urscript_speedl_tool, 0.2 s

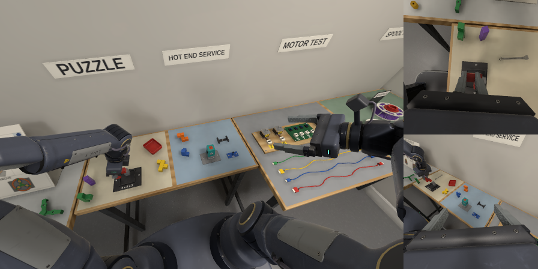R 251 326 290, -64 52 56, 59 -12 80, 110. L -360 565 277, -40 91 -10, -25 0 97, 18. Base. Camera 670, 0 76 65, 100 0 0

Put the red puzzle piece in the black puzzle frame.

speedl(in_tool([0.001, -0.002, 0.000, 0.00, 0.00, 0.00]), a=5) # right
rq_move(0) # right
speedl(in_tool([-0.007, -0.003, 0.071, 0.02, -0.02, -0.05]), a=5) # left
rq_move(234) # left
set_base([0.000, 0.000, 0.00])
